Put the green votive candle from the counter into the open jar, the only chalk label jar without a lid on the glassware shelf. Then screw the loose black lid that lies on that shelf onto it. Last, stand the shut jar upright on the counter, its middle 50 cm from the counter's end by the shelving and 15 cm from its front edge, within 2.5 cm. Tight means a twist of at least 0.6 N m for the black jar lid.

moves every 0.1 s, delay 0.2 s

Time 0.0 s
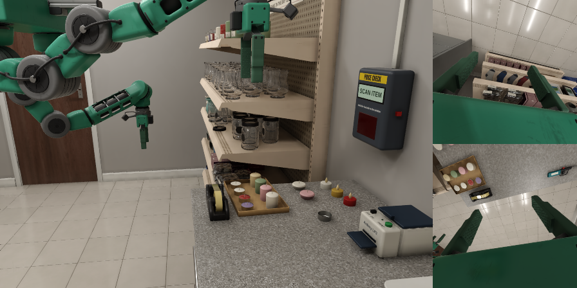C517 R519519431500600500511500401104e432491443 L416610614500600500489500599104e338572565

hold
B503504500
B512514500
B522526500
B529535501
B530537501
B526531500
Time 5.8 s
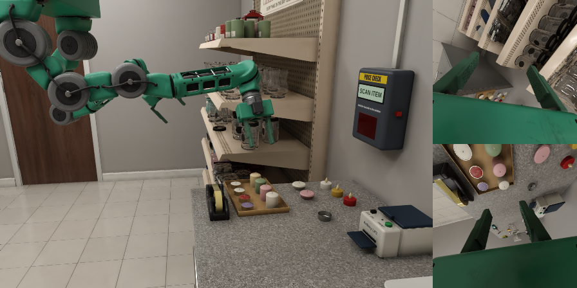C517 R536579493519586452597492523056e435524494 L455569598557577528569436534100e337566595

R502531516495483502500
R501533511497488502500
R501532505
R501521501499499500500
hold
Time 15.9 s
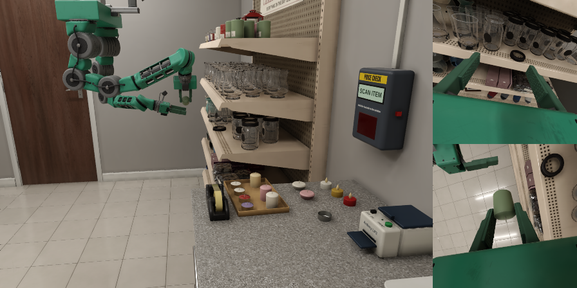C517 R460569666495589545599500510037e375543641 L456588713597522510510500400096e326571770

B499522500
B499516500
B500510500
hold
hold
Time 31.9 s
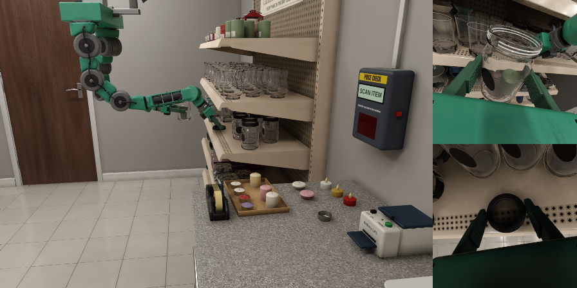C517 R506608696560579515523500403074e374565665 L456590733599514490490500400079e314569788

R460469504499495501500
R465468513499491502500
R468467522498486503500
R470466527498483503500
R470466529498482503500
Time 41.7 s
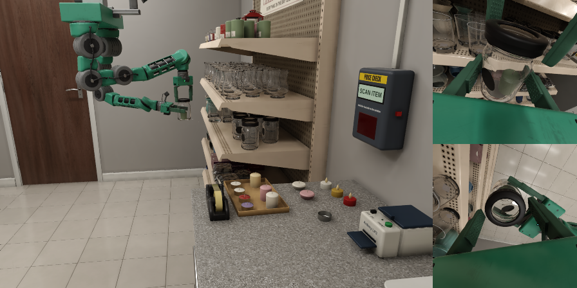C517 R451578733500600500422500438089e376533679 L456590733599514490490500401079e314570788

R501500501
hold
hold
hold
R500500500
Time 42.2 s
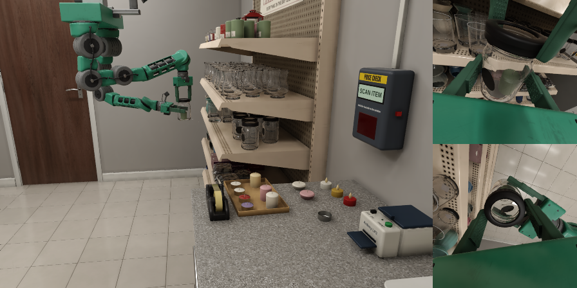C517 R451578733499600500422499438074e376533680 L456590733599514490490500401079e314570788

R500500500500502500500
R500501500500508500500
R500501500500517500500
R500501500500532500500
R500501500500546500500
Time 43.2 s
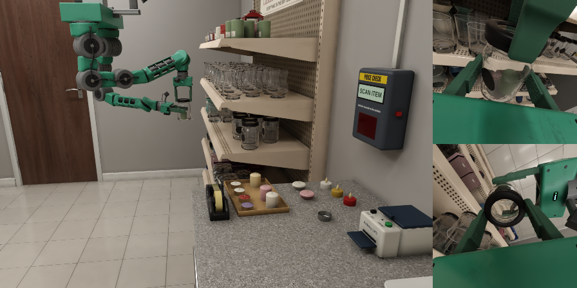C517 R451578733500600500401500515074e377538680 L456590733599514490490500401079e313570788

R500501500500553500500
R500501500500553500500
R500501500500554500500
R501501500500554500500
R500501500499554500500e501504501
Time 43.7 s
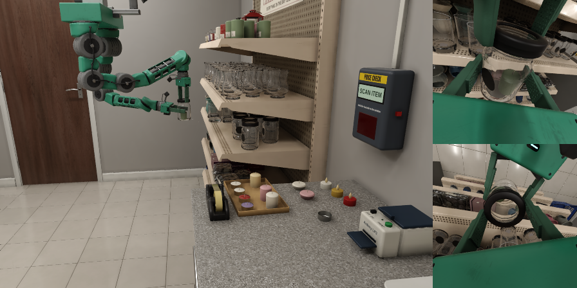C517 R451578733499600500456500590074e378544681 L456590733598514490490500401079e314570788

R500501500499554500500
R500501500500554500500e501501500
R500502500500554500500e500500500
R500501500500554500500e500500500
R500502500500554500500e501501500
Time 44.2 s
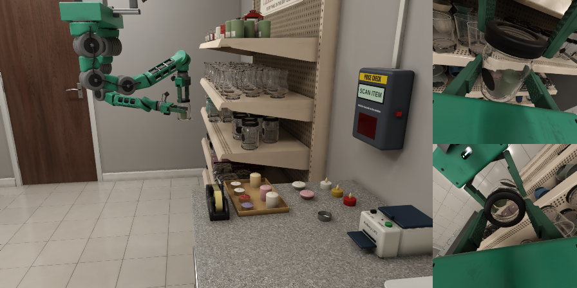C517 R451579733500600500549500587074e379546681 L456590733598514490490500401079e314569788

R500501500500554500500e501501500
R500501500500554500500e501501500
R500501500500554500500e501501500
R500501500500554500500e501500500
R500501500500553500500e501501500
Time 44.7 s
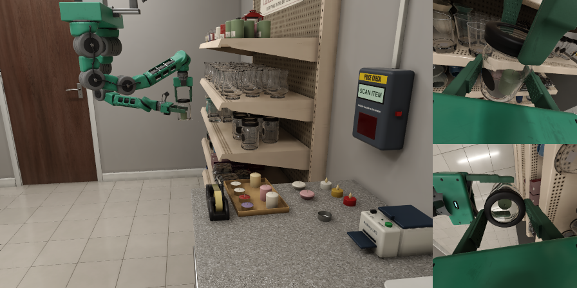C517 R451579733500600500600500499074e379547681 L456591733598514490490500401079e314570788

R500502500500546500500e501501500
R500501501500538500500
R500501501500531500500e501502500
R501500501500525500500
R500500500501515500500e499499499 Le503502500
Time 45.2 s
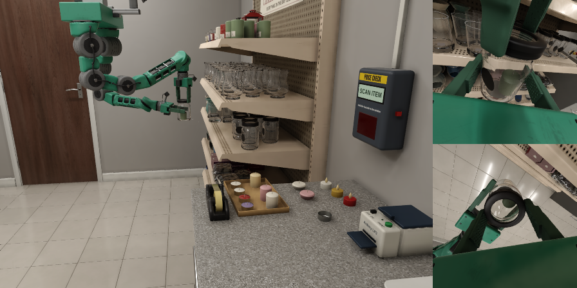C517 R451579733500600499570500428074e379547681 L456590732598514488488500401080e313569788

hold
hold
hold
hold
R500500500500520500500e501501500
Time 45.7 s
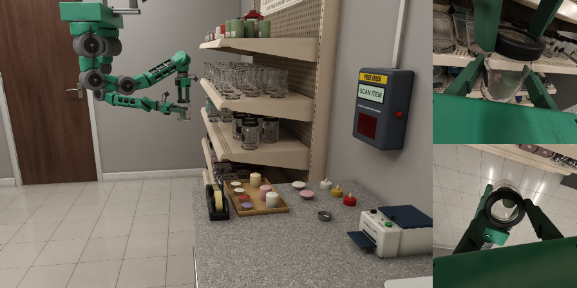C517 R451579733499600500557500418074e379546681 L456590732598514489489500401078e313570788

R500500500500535500500
R501500501500529500500e501502500
R501500500500513500500
hold
hold
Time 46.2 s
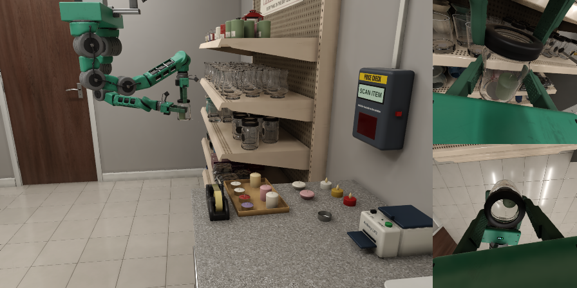C517 R451579733500600500528501404074e379547681 L456590732598514489489500401074e313570788

R500500499
R500500499499513500500
R500500499499533500500
R501500499499537500500
R501500499500523500500
hold
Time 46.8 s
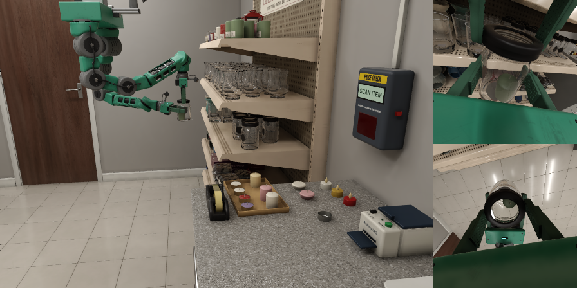C517 R451579733500600500508500400074e379548682 L456590732598514488488500401073e313569788

hold
hold
R500499500499504500518
hold
hold
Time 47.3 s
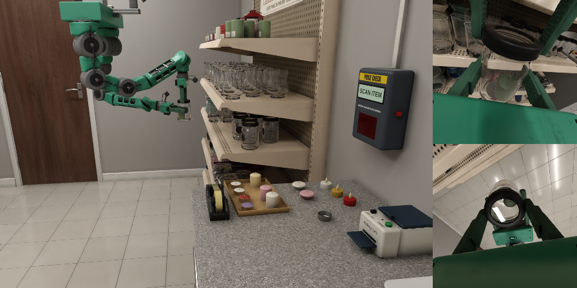C517 R451580733500600500491500400074e379549682 L456590732598514487487500401073e313569788

R501500499500503500500
hold
hold
R500494501
R500484500
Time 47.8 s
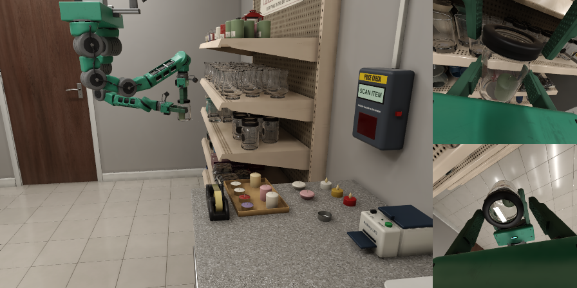C517 R451579733499600500488500401092e379549682 L456590733599514490490500400073e314570788

R502479491
R506482476
R509490461e494487482 Le500501500
R512496451e493490479 Le500502500
R513501446e492492478 Le500502500
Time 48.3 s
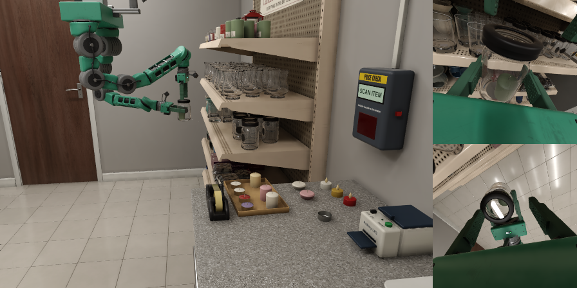C517 R453572724500600500488500401092e379543678 L456590733599514490490500401073e314570788

R514503444e494495480 Le500502500
R514502445e496497482
R514502444e498499483 Le500501500
R514502446
R513503446
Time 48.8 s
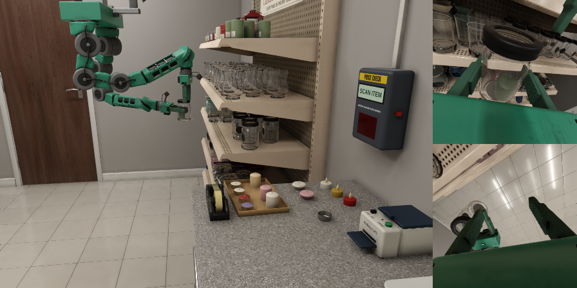C517 R460572696500600500488500401092e376541668 L456590733599514490490500401073e314570788

R512501452
R509501465
R506501480
R503501492
R501500498
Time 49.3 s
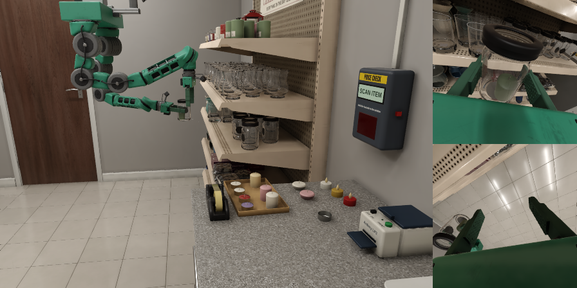C517 R465573675499600500488500401092e377541663 L456590733599514490490500401073e314571788

hold
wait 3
B500499500
B500496500
B500492500
B500489500
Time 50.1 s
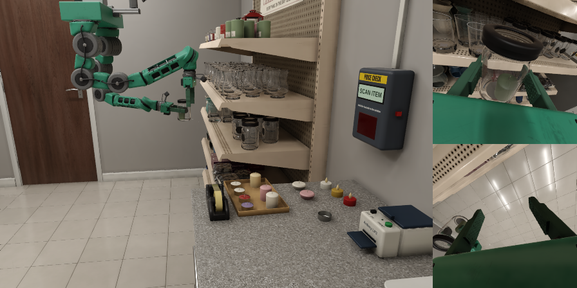C517 R466573674499600500488500401092e378541662 L456590733599514490490500401073e314571788

B500485500
B499481500
B499476500
B499472500
B500469500
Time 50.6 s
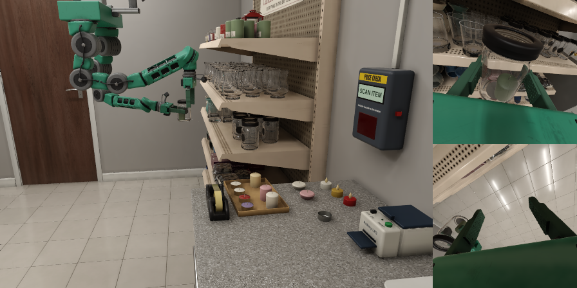C517 R466573666499600500488500401092e378541653 L457590725599514490490500401073e314571778

B500466500
B499463500
B499459500
B499455500
B499452500
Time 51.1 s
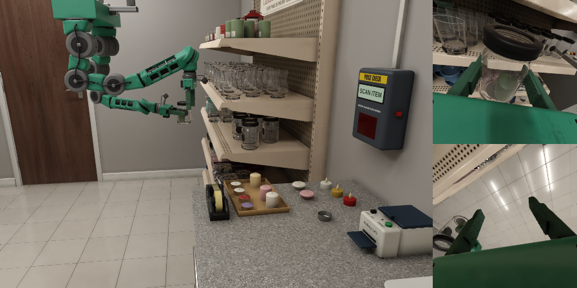C517 R468573650500600500488500401092e380541638 L458590709599514490490500401073e315571764

B499449500
B499447500
B498443500
B498441499
B499439499
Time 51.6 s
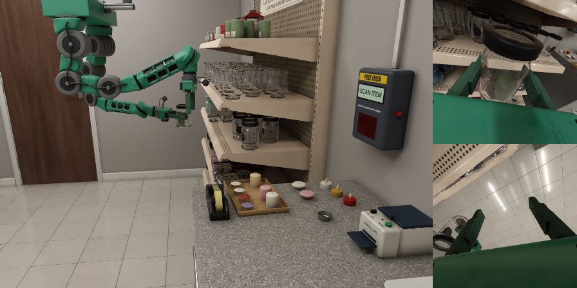C517 R470573621499600500488500401092e382541606 L460590680599514490490500401073e318571731

B499437500
B499434500
B498432500
B498431500
B498428500
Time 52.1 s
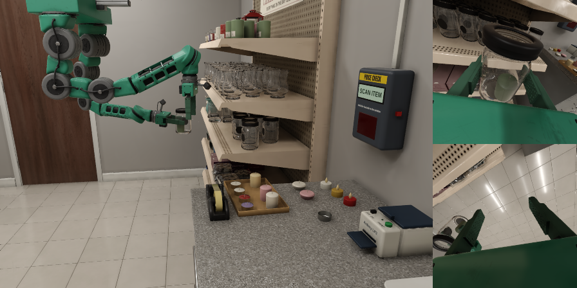C517 R473573586499600500488500401092e385541571 L463590645599514490490500401073e321571697

B499427500
B499427500
B498425500
B498425500
B498423500
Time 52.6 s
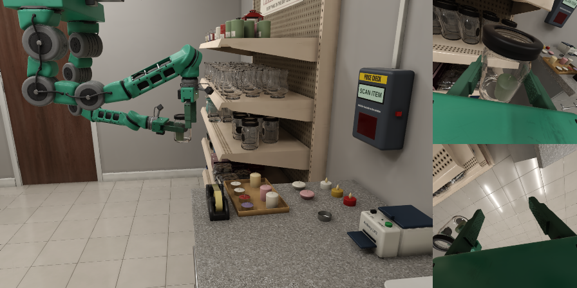C517 R476573548500600500488500401092e388541532 L466590606599514490490500401073e324571658

B499424500
B499423500
B498423499
B498423499
B498424500
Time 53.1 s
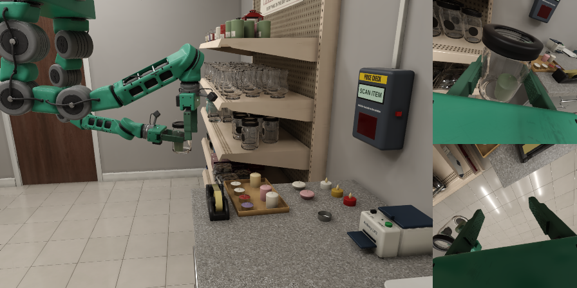C517 R478573511499600500488500401092e390541499 L469590569599514490490500401073e326571625

B498425500
B498425500
B499426500
B499428500
B499430500
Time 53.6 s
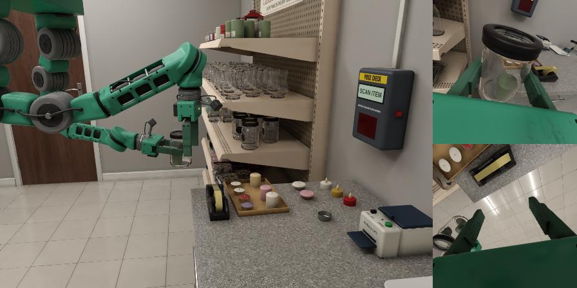C517 R482573465499600500488500401092e394541450 L472590524598514490490500401073e330571576

B498431500
B498432500
B498435500
B499437500
B499440500
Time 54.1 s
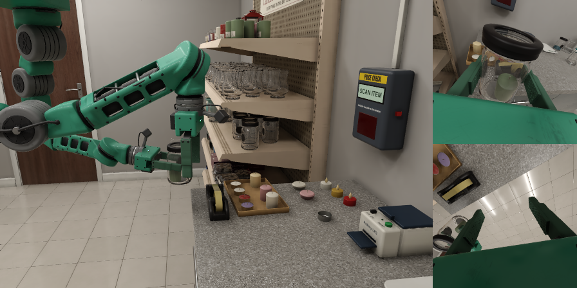C517 R484573431499600500488500401092e396541420 L475590490599514490490500401073e332571546

B499441500
B499445499
B499447499
B499450500
B499453500
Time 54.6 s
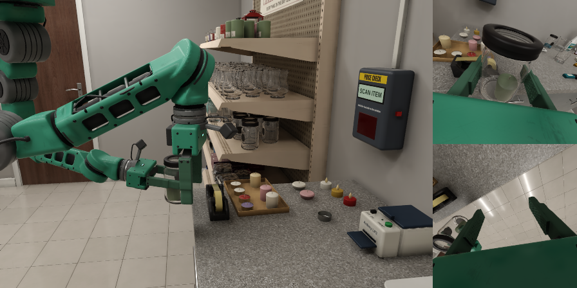C517 R487573396499600500488500401092e399541382 L478590455599514490490500401073e335571508

B499457500
B499460500
B499463500
B499467500
B499470500
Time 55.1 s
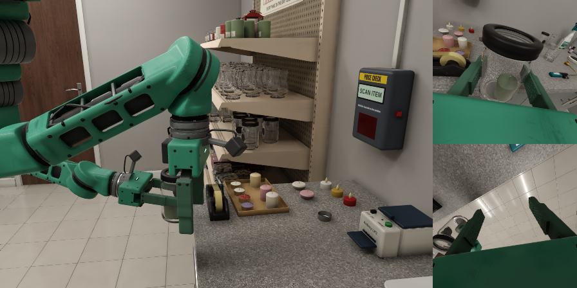C517 R488573374499600500488500401092e400541363 L479590433599514490490500401073e337571489

B499474500
B500478500
B500482500
B500486500
B500490500
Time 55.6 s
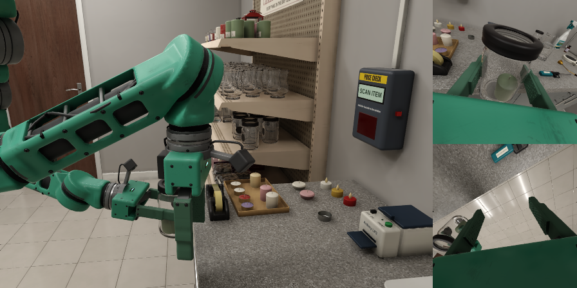C517 R489573359499600500488500401092e401541347 L480590417599514490490500401073e338571473

B500494500
hold
hold
hold
L508500498
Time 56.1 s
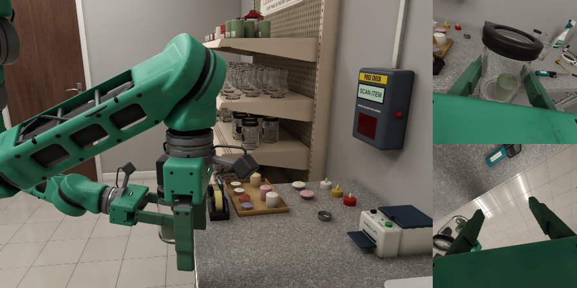C517 R490573354499600500488500401092e402541343 L481590413599514490490500401073e338571469

L518502494500499500500
L533503490500497499500
L544504487500497499500
L550505485500497500500
L551506485500496500500
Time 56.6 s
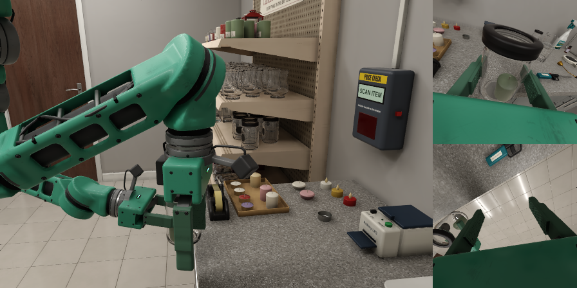C517 R490573354499600500488500401092e402541343 L488591411599513491491500400073e345573465

L551506484500496500500
L550506484500497499500
L548508485499497500500
L544511487499497500500
L535516489
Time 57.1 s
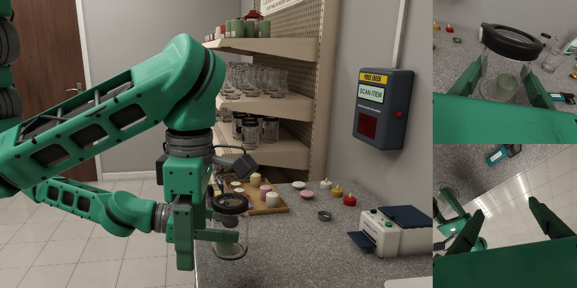C517 R490573354500600500488500401092e402541343 L514595403599512498498500400073e369574450

L527522492
L516523495
L508518497
L503513499
L501508500
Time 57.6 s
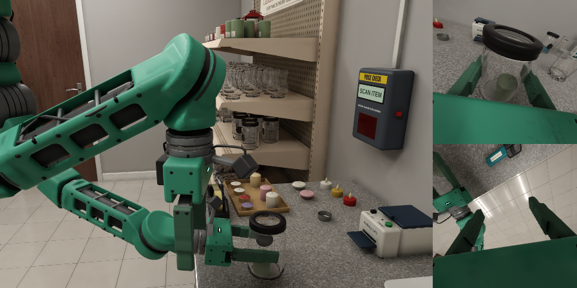C517 R490573354500600500488500401092e402541343 L531603398599512500500499400073e388569440

hold
hold
hold
L499502500500500500519
hold
hold
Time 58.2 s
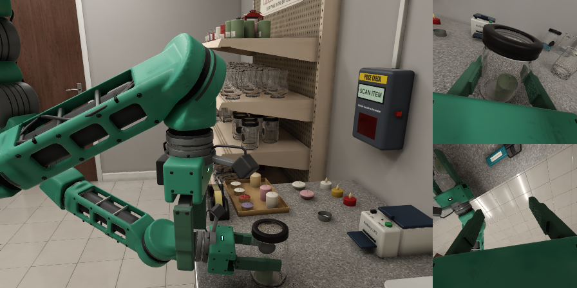C517 R490573354499600500488500401092e402541343 L532607397599512500500499400073e390569439

hold
hold
hold
hold
hold
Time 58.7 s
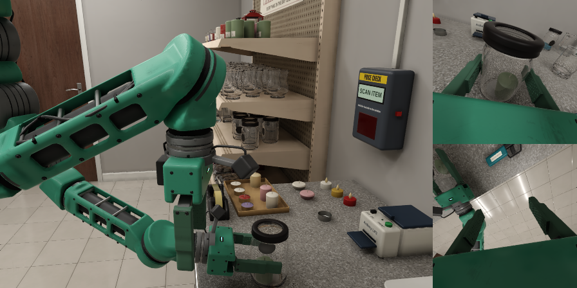C517 R490573354499600500488500401092e402541343 L532608397599512500500499400089e390569439

L497499500
L492498500
L483497500
L472496500
L464493500
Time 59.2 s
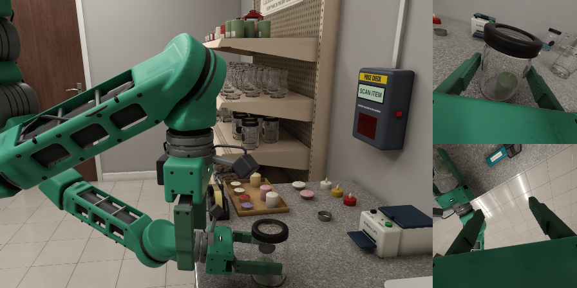C517 R490573354499600500488500401092e402541343 L530607397599512500500499400092e389569440

L461490500
L461485500
L462481500
L468481500
L477485500
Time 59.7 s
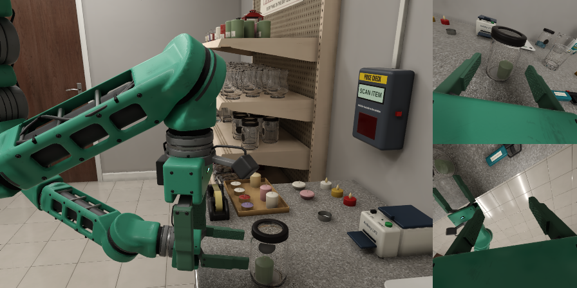C517 R490573354499600500488500401092e402541343 L513603397599512500500499400092e372574447

L488491500
hold
L500498500
hold
hold
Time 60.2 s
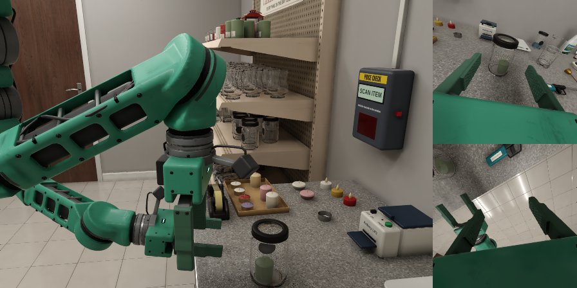C517 R490573354499600500488500401092e402541343 L502596397599512500500499400092e364575453

hold
hold
hold
hold
hold
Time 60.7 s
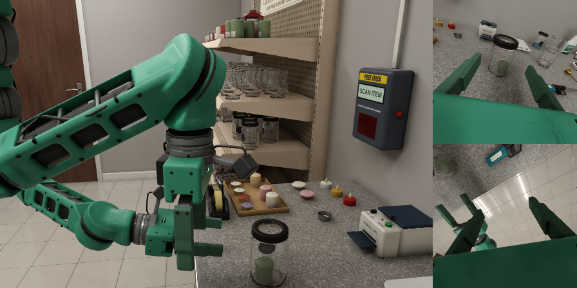C517 R490573354499600500488500401092e402541343 L502596397599512500500499400092e364575453

hold
hold
hold
hold
hold
